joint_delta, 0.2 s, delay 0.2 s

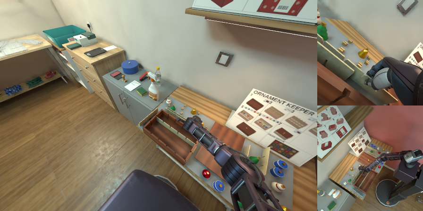R joints 53 -3 -92 60 9 -64 89, 544 111 53, 13 -1 -99, 99 -2 13, 0, tips 12 35 104, 19 44 106, 4 45 105, -8 34 54, -18 33 48. Torso joints 828. Base. Head 41 50. Camera 110 49 704, 48 41 -77, 65 -76 0

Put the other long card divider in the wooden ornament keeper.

R507507505522506484495500t507538474i495478488m499483488r500500497l500501497 B500500500
